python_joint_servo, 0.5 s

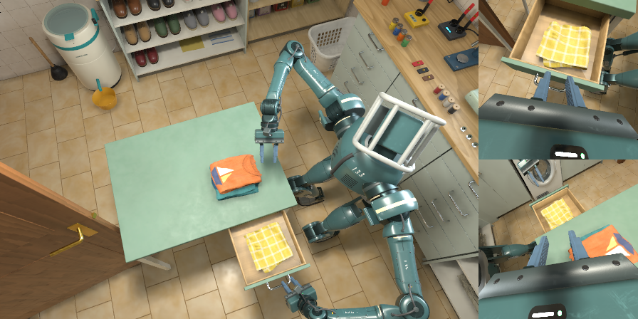R joints 126 65 -111 124 -54 46 -24, 401 -114 1051, 22 72 -66, 96 -28 2, 40. L joints 84 78 -99 91 -48 60 -88, 454 343 849, 17 -66 -74, -99 -14 -10, 30. Torso joints 316. Base. Camera 658 326 2184, -12 -38 -92, -96 29 0
right.servo_j([2.197, 1.134, -1.932, 2.162, -0.943, 0.806, -0.426])
right.gripper.move(0.040)
left.servo_j([1.471, 1.363, -1.731, 1.595, -0.838, 1.055, -1.532])
left.gripper.move(0.030)
torso.move(0.316)
base.move(0.000, 0.000, 0.000)

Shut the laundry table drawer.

right.servo_j([2.200, 1.133, -1.929, 2.160, -0.939, 0.810, -0.425])
left.servo_j([1.435, 1.243, -1.788, 1.266, -0.592, 1.240, -1.767])
torso.move(0.314)
